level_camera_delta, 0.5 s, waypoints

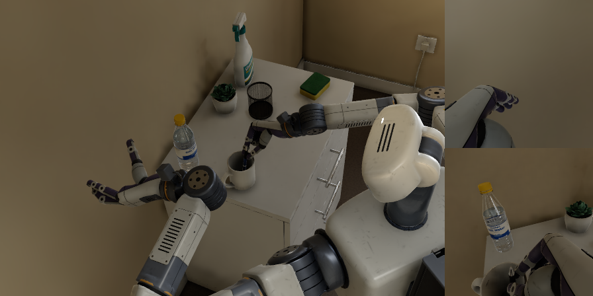R -43 1248 1022, -59 69 -41, -59 -2 81, 0, tips 14 35 125, 16 55 127, 6 44 69, -10 41 61, -21 40 55. L -315 894 720, -62 -4 78, 72 -43 55, 96, tips 15 12 123, 21 -106 124, 4 -106 125, -13 -107 122, -28 -104 102. Base. Camera 1360, -7 76 64, 100 9 0

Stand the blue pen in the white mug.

R500500500500500500522t501487499i498517499m500500502r500500503l500500501
